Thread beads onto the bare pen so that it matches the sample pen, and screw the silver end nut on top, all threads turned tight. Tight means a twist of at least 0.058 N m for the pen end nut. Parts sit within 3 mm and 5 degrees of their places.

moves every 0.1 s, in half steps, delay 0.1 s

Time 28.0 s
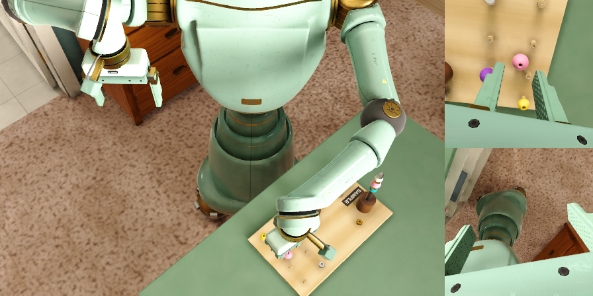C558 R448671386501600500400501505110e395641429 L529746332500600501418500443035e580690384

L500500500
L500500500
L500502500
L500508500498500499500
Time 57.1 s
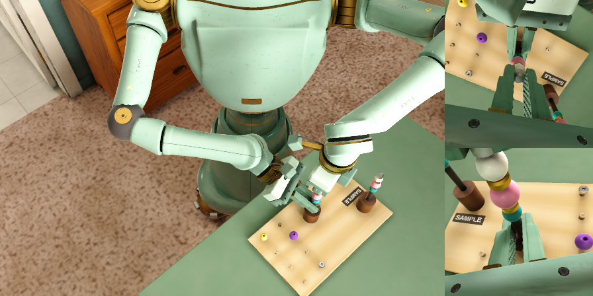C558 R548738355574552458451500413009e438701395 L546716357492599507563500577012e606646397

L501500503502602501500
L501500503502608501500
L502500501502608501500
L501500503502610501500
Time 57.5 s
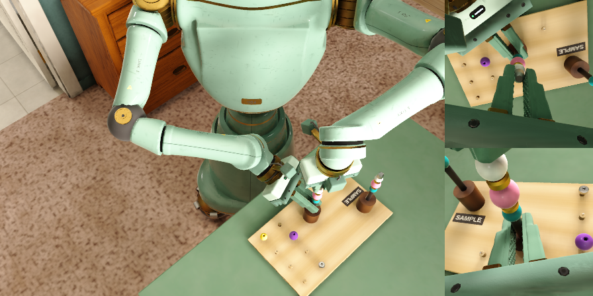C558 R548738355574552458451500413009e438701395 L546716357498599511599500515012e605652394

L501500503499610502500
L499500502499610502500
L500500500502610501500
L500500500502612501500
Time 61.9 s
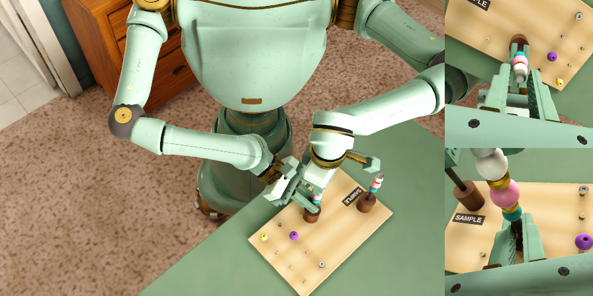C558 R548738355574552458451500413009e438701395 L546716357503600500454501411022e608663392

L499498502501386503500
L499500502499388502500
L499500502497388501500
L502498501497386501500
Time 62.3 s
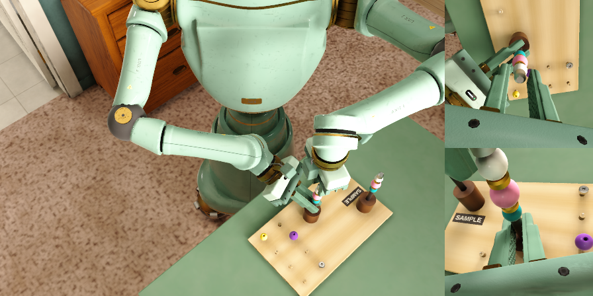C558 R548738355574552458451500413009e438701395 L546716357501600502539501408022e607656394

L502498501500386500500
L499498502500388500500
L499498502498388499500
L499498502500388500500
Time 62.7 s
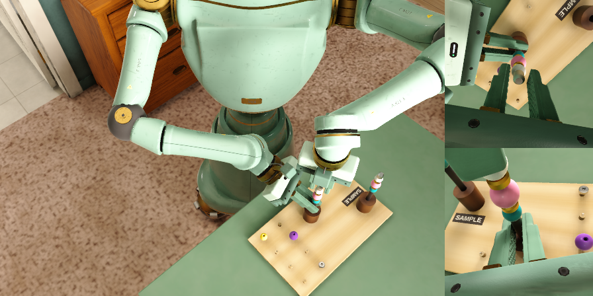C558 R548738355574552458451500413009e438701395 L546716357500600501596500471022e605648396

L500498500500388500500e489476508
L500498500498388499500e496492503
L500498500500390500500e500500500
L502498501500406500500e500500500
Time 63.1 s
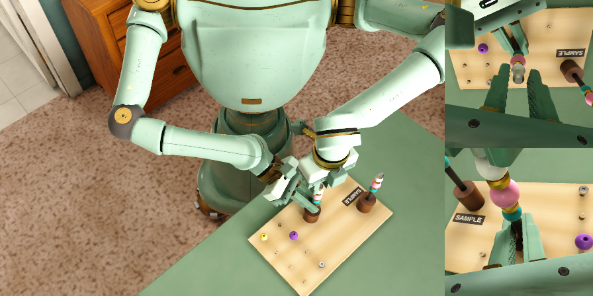C558 R548738355574552458451500413009e438701395 L546716357500600501584499554022e603643398

L501500503500428500500
L499500502500460500500
L499498502500488500500
hold
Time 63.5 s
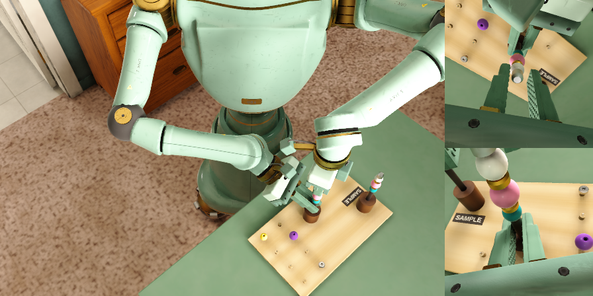C558 R548738355574552458451500413009e438701395 L546716357500600501544499590022e603642398

hold
L501500498
L501500498500500500478
hold
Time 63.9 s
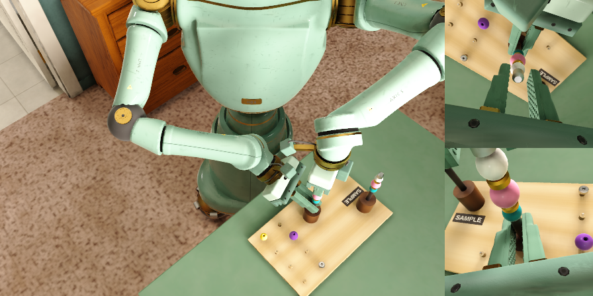C558 R548738355574552458451500413009e438701395 L546716356500600501544499590022e603641398

hold
hold
L499498502500504500500
L499498502500528500500
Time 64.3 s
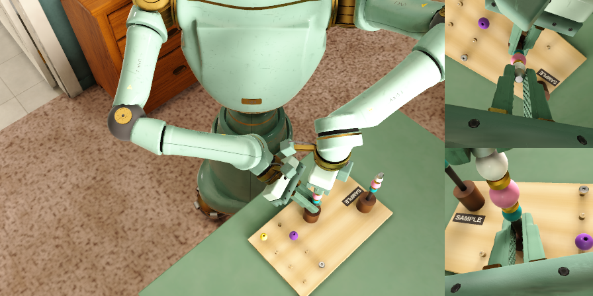C558 R548738355574552458451500413009e438701395 L546716356500600501544499590012e603642398

L500498500500556500500
L500498500500580500500
L499498502501596503500
L499500502501604503500
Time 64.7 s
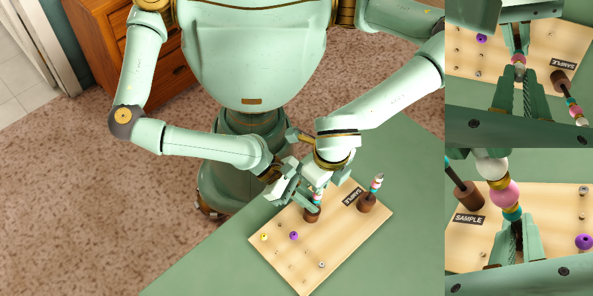C558 R548738355574552458451500413009e438701395 L546716356500600501581499559012e604645397

L499500502500606500500
L499498502500606500500
L499498502500606500500
L502500501501606503500
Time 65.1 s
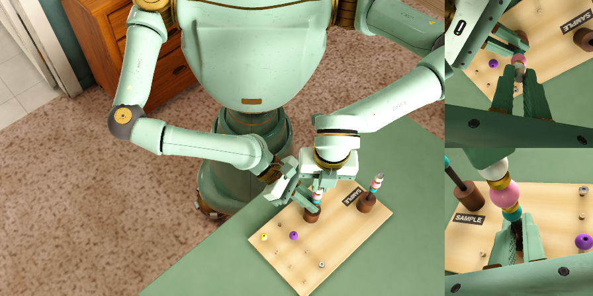C558 R548738355575552458451500413009e438701395 L546716356500600501598500482012e607653395

L501500503502608501500
L501498503500608500500
L499500502500606500500
L500498500500606500500
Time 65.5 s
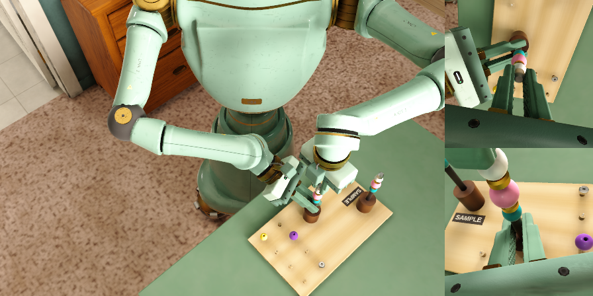C558 R548738355574552458451500413010e438701395 L546716356500600501553501415012e609661393

L499498502499608502500
L499500502501606503500
L501500503502606501500
L501498503500606500500
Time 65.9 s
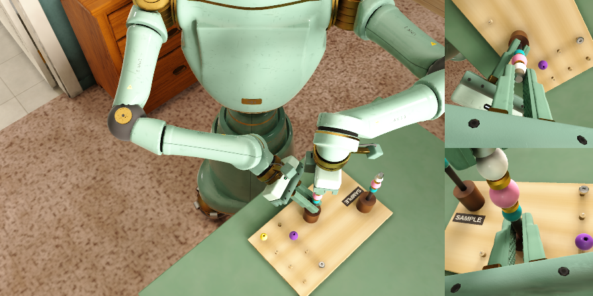C558 R548738355574552458451500413010e438701395 L546716356499600501475501403012e609668392

L499498502499608502500
L499500502499608502500
L499500502500608500500
L499498502500608500500e488540496
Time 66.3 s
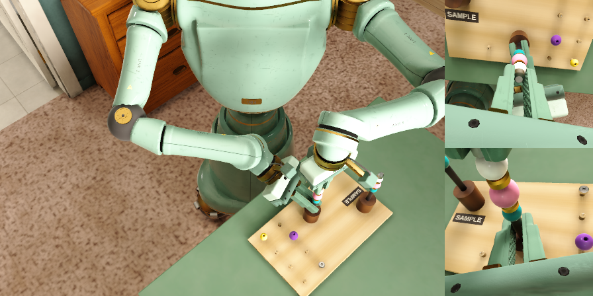C558 R548738355574552458451500413010e438701395 L546716357499600501412500452012e608676391

L499498502502606501500
L499500502502606501500e494524499
L500500500499606502500e500506500
L499498502499608502500e503494499
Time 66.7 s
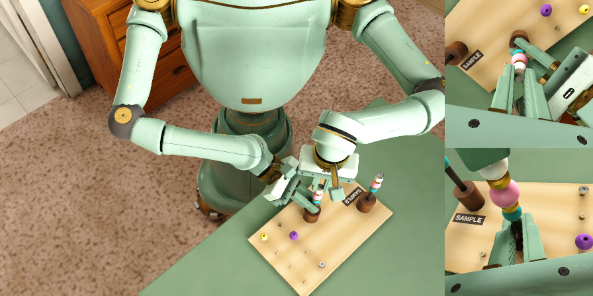C558 R548738355575552458451501413010e438701395 L546716357500600501405499532012e606683390

L501498503500606500500e502500501
L499498502502606501500e500500500
L499500502502604501500
L499500502501590503500
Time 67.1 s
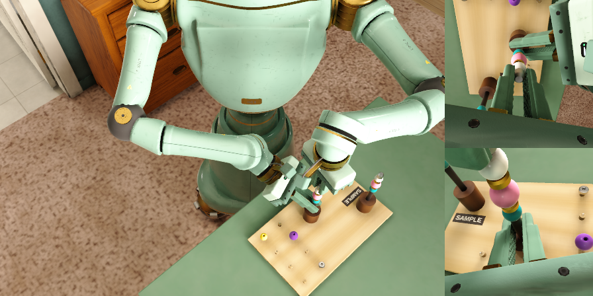C558 R548738355575552458451500413010e438701395 L546716357500600501458499591012e606682390

L499498502501568503500
L499498502500538500500
hold
hold
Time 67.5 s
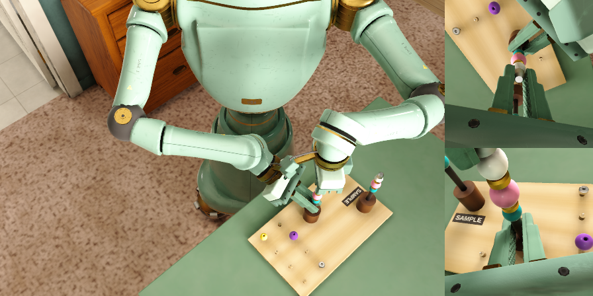C558 R548738355575552458451500413010e438702395 L546716357500600501499499600012e605686390

hold
L501498503500500500510
hold
hold
L500500500
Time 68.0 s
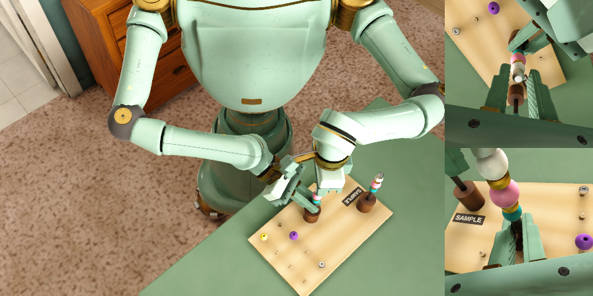C558 R548738355574552458451500413010e438701395 L546716357500600501500499600022e605686390

L500500500500486500500
L499500502500460500500
L499498502500432500500
L500498500500408500500
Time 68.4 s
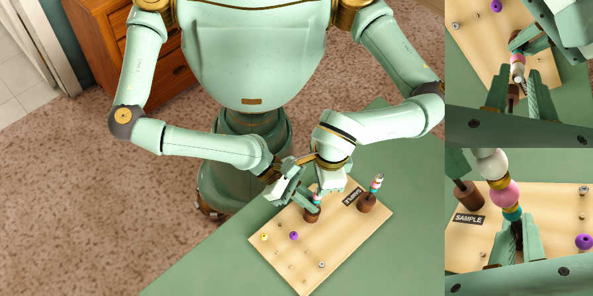C558 R548738355574552458451500413010e438701395 L546716357500600501485499599022e606685390

L500498500501396498500
L502498501501394498500
L502498501498396499500
L499498502498396499500
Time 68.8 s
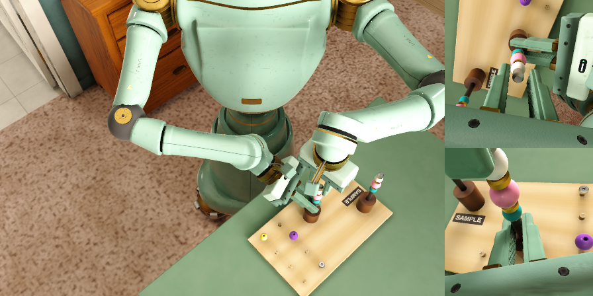C558 R548738355574552458451500413010e438701395 L546716357500600502422499562022e608677391

L499498502500394500500
L500498500500394500500
L500498500501394498500
L499498502501394498500
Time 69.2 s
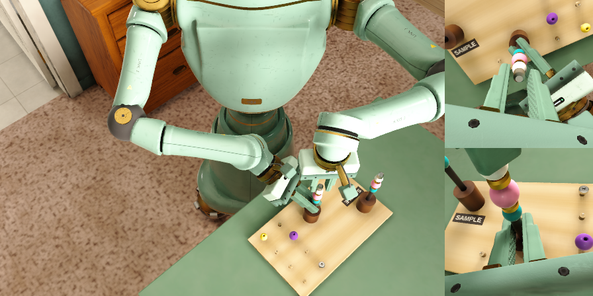C558 R548738355574552458451500413010e438701395 L546716357499600501401500486022e609669392

L499500502500396500500
L501498503500394500500
L501498503501394498500
L499498502501394498500
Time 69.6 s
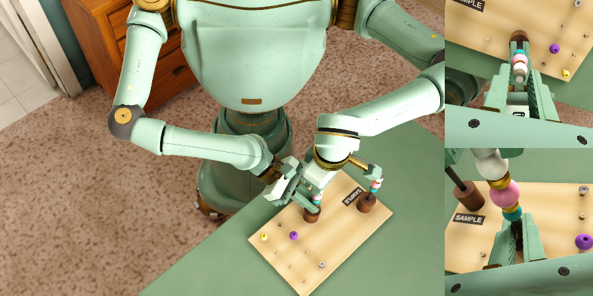C558 R548738355574552458451500413010e438701395 L546716357499600501442501419022e609662393

L500498500499394497500
L500498500499392497500
L499498502500394500500
L499500502500396500500
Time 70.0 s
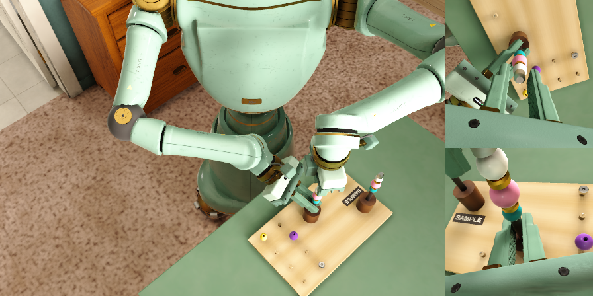C558 R548738355574552458451500413010e438701395 L546716357500600501520501402022e607654395

L499500502500394500500
L500498500501394498500
L502498501501394498500
L502498501500394500500
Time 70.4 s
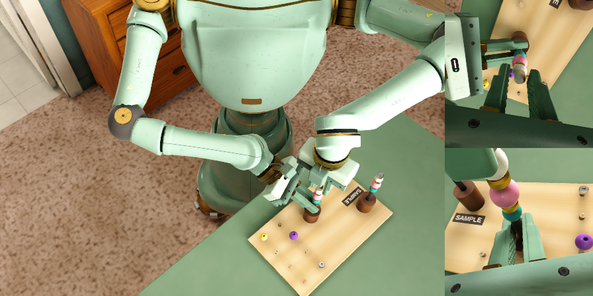C558 R548738355574552458451500413010e438701395 L546716357500600501584501447022e605647396

L499498502500394500500e492480507
L499498502501394498500e497496501
L500500500499396497500e501504498
L500500500498396499500e503502499
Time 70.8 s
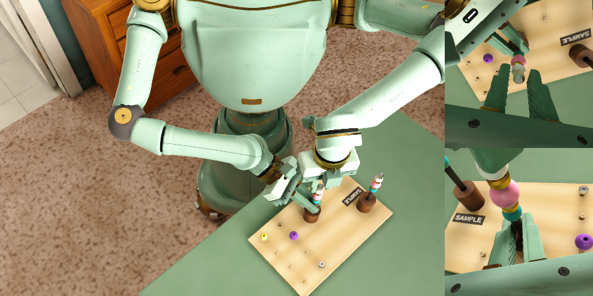C558 R548738355574552458451500413010e438701395 L546716357500600502597500525022e603643398

L501498503500404500500
L501498503500422500500e493484505
L500498500500446500500
L500500500500476500500
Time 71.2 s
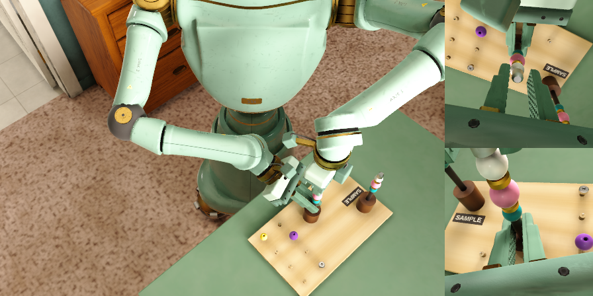C558 R548738355574552458451500413010e438701395 L546716357500600501557499582022e603641398

hold
hold
L499498502
hold
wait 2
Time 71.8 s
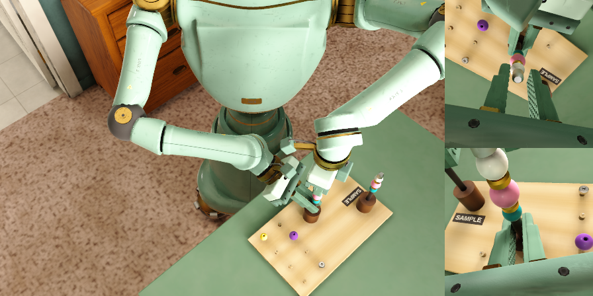C558 R548738355574552458451500413010e438701395 L546716357500600501548499588022e602640398

L500498500500500500478
hold
hold
hold
L499500502500504500500
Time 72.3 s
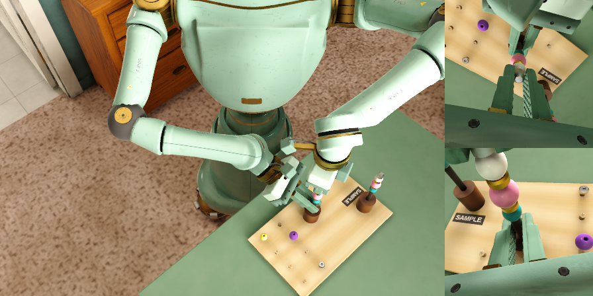C558 R548738355574552458451500413010e438701395 L546716356500600501548499588012e602640398

L499500502500528500500
L500500500499558502500
L500500500501586503500
L501500503500604500500
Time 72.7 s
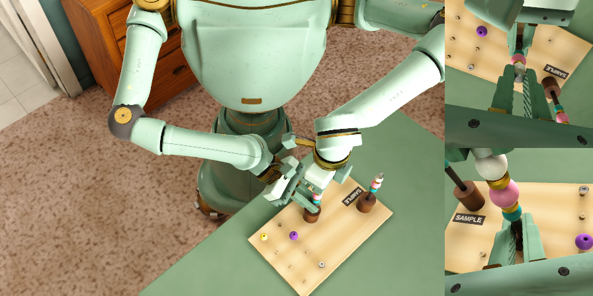C558 R548738355575552458451500413010e438701395 L546716356500600501566500575012e603643398

L499500502499612502500
L499500502501614503500
L500500500500612500500
L499500502500614500500
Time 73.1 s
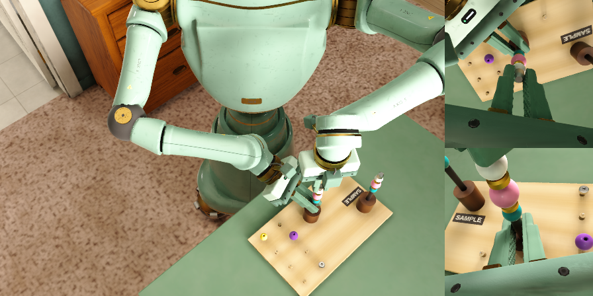C558 R548738355574552458451500413010e438701395 L546716356499600501600501502012e607651395

L499500502499612502500
L501500503499612502500
L501500503499614502500
L499500502502614501500
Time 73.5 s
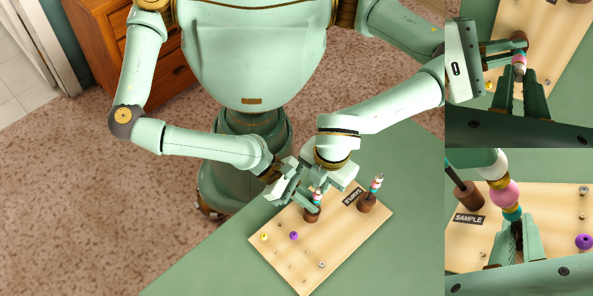C558 R548738355574552458451500413010e438701395 L546716357499600501566501425012e609659394

L499500502500614500500
L499500502499614502500
L499500502501612503500
L499500502500614500500
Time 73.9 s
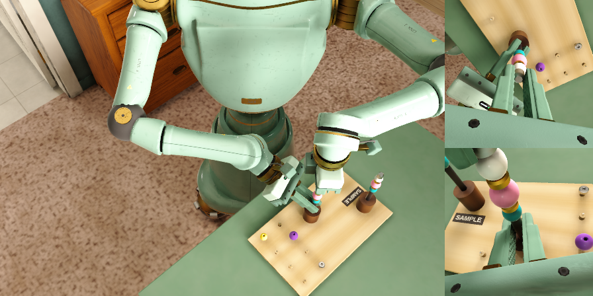C558 R548738355574552458451500413010e438701395 L546716357499600501484501401012e609667392

L499500502500614500500
L499500502499614502500
L501500503499614502500
L499500502499612502500
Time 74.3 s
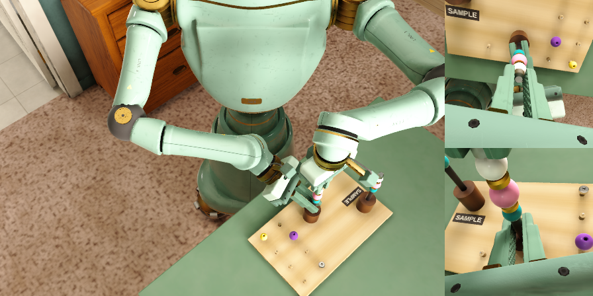C558 R548738355574552458451500413010e438701395 L546716357499600501414500449012e608675391

L499500502502614501500e488542496
L499500502502614501500e490530497
L499500502499612502500e498512499
L501500503499612502500e502502501
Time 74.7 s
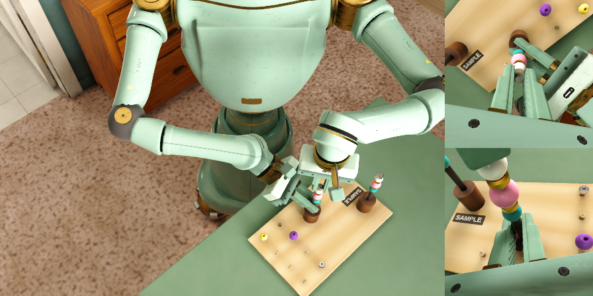C558 R548738355574552458451500413010e438701395 L546716357499600502406499533012e606682390

L499500502499614502500e500498500
L499500502502612501500e500500500
L499500502502594501500
L499500502501572503500e498510499
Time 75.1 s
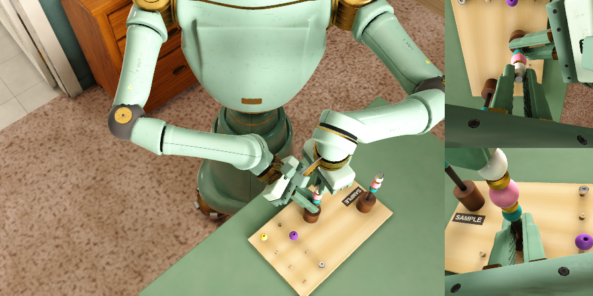C558 R548738355574552458451500413010e438701395 L546716357500600501463499593012e606682390

L501500503499540502500
L501500503500514500500
hold
hold
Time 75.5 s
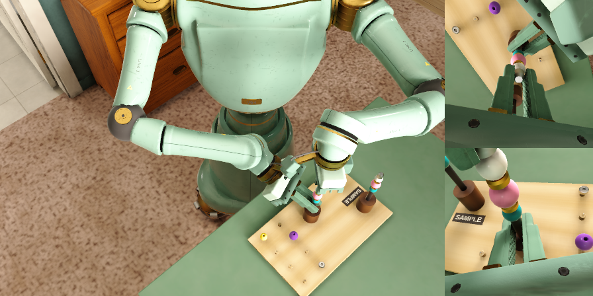C558 R548738355574552458451500413010e438702395 L546716357499600501497499600012e606684390

L499500502500498500510
hold
hold
hold
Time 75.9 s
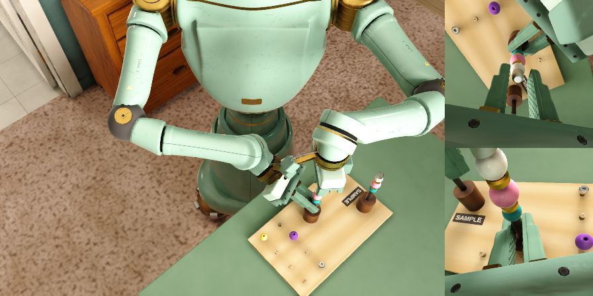C558 R548738355574552458451501413010e438701395 L546716357499600501497499600022e606684390

L499498502500496500500
L499498502501474498500
L500498500501446498500
L502498501500418500500
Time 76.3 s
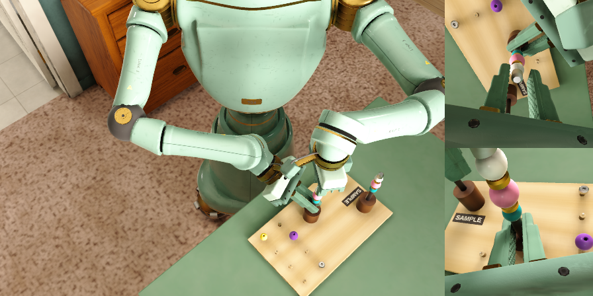C558 R548738355574552458451500413010e438701395 L546716357500600502483498598022e606683390

L502498501500400500500
L502498501501396498500
L499498502501394498500
L499498502499394497500
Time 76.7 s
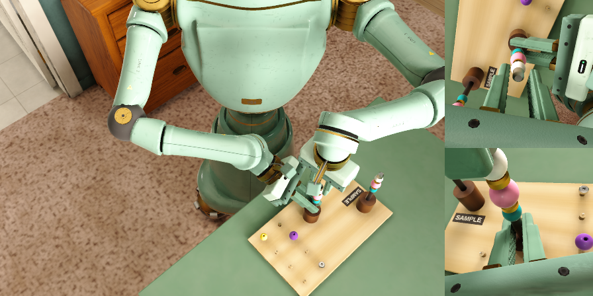C558 R548738355574552458451500413010e438701395 L546716357499600502420498560022e608676391

L500498500498392499500
L500498500500392500500
L499498502501392498500
L499498502501394498500
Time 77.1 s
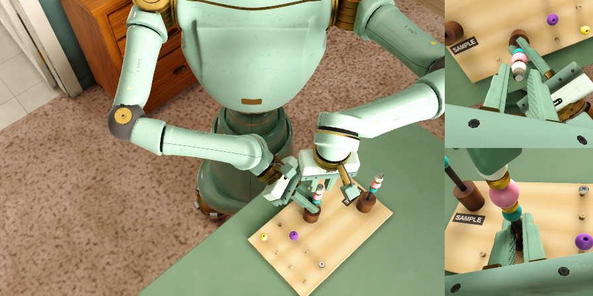C558 R548738355574552458451500413010e438701395 L546716357499600502402500482022e609668392

L499498502500394500500
L502498501500394500500
L502500501501394498500
L499500502501394498500
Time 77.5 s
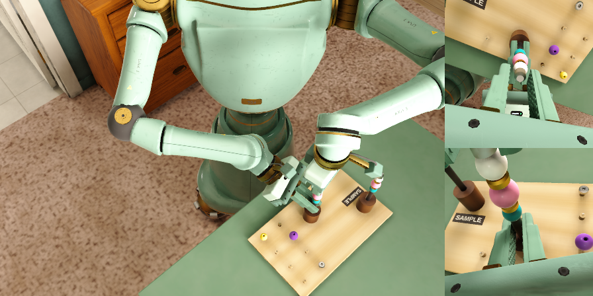C558 R548738355574552458451500413010e438701395 L546716357499600501446501416022e609661394

L499498502501394498500
L499498502501394498500
L500498500501394498500
L500498500501394498500
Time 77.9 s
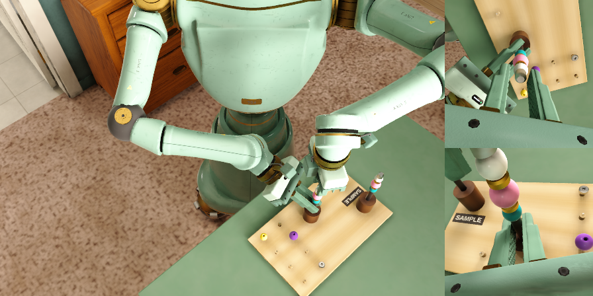C558 R548738355574552458451500413010e438701395 L546716357500600502525502403022e607653395

L499498502501394498500
L499498502500394500500
L500498500498394499500
L502498501501394498500e490478506
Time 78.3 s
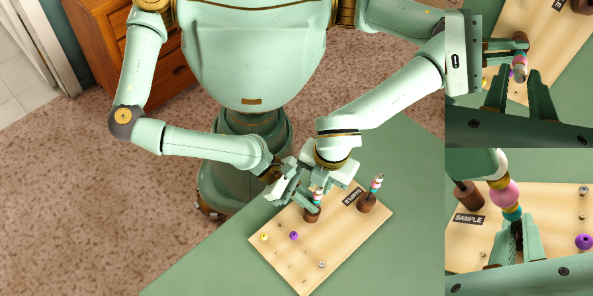C558 R548738355574552458451500413010e438702395 L546716357499600501588501452022e605646397

L499498502501392498500e497496501
L499500502500392500500e501504498
L500500500500392500500e500500500
L502498501501394498500e499496502
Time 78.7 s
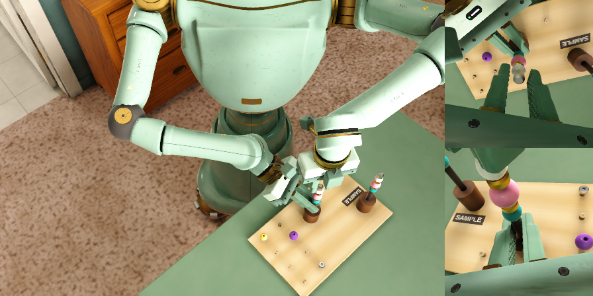C558 R548738355574552458451500413010e438701395 L546716357499600501595500532022e604643397

L501498503501396498500e500500500
L500498500499412497500
L500500500498434499500
L499500502500462500500
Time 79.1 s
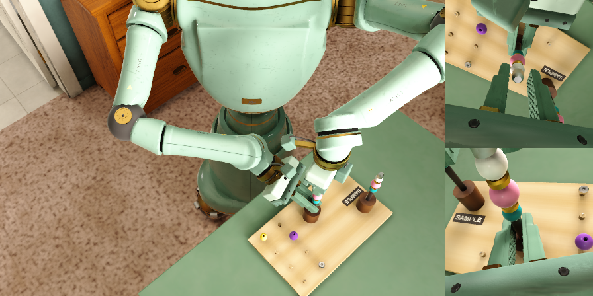C558 R548738355574552458451500413010e438701395 L546716357500600501550499586022e603642398

hold
hold
L500498500
L500498500499500502478
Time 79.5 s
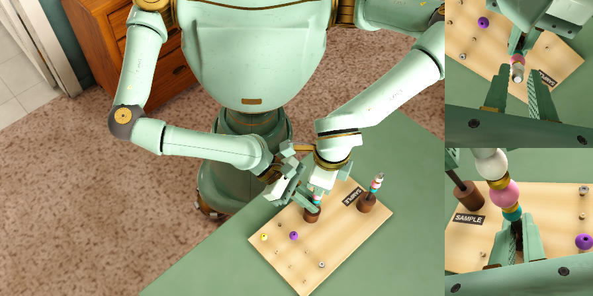C558 R548738355574552458451500413010e438701395 L546716357500600502541499591022e602641398

hold
L500500500
hold
L500500500498506499500
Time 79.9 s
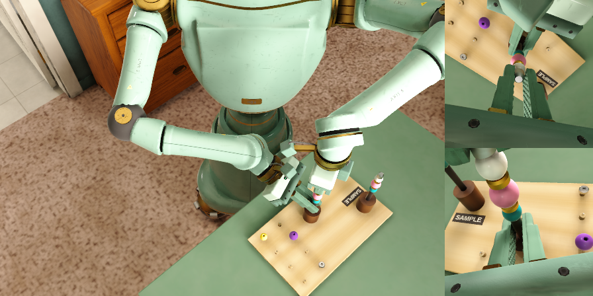C558 R548738355574552458451500413010e438701395 L546716356499600501541499591012e602641398

L500500500498528499500
L500500500500554500500
L502500501500580500500
L501500503499598502500
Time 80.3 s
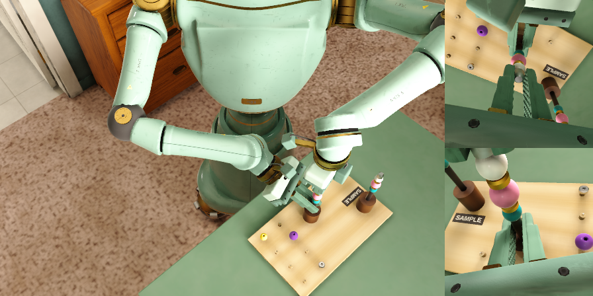C558 R548738355574552458451501413010e438701395 L546716356500600501566499575012e603643398

L501500503499606502500
L499500502500606500500
L500500500500606500500
L500500500500608500500
